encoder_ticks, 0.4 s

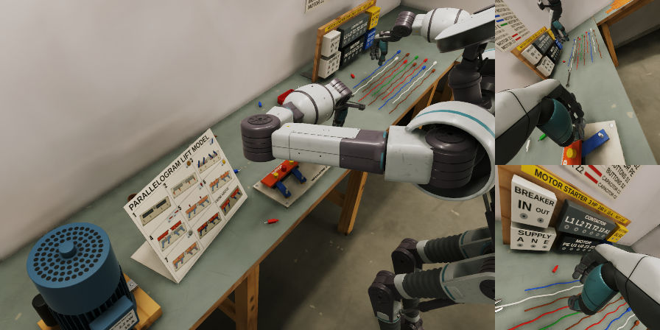R joints 111 88 -93 94 -122 56 -123, 663 -741 154, 0 0 -100, 77 -63 0, 38, tips 21 28 154, 34 87 154, 9 87 154. L joints 108 21 -98 114 56 -52 34, 559 -200 94, 2 1 -100, -37 93 0, 16, tips 19 -38 153, 34 -77 155, 8 -73 154. Torso joints 422. Base. Camera -35 1069 1085, 48 -57 -67, -76 -65 0
3307,3054,995,3114,663,2681,649,38,21,28,154,34,87,154,9,87,154,3279,2289,934,3341,2682,1460,2430,16,19,-38,153,34,-77,155,8,-73,154,422,0,0,2048

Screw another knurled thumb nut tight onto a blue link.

3308,3054,995,3114,663,2681,649,38,22,28,154,34,87,154,9,87,155,3277,2312,913,3376,2718,1491,2357,1,22,-47,151,33,-69,152,9,-71,153,422,0,0,2048
